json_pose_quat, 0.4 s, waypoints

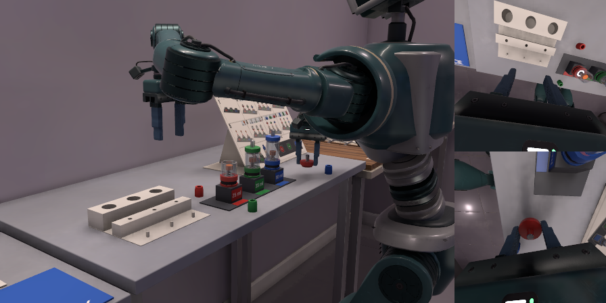R 352 -231 53, 0 0 -100, 96 27 0, 43. L 421 320 217, 0 0 -100, 0 -100 0, 57. Base. Camera -305 1053 406, 59 -78 -22, -79 -61 0
{"right": {"position": [0.352, -0.231, 0.053], "rotation": [0.001, 0.606, 0.796, 0.000], "gripper": 0.043}, "left": {"position": [0.421, 0.320, 0.217], "rotation": [0.002, -1.000, 0.000, 0.000], "gripper": 0.057}, "base": [0.000, 0.000, 0.000]}

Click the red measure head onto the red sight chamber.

{"right": {"position": [0.347, -0.209, 0.139], "rotation": [0.003, 0.582, 0.813, 0.001], "gripper": 0.033}}
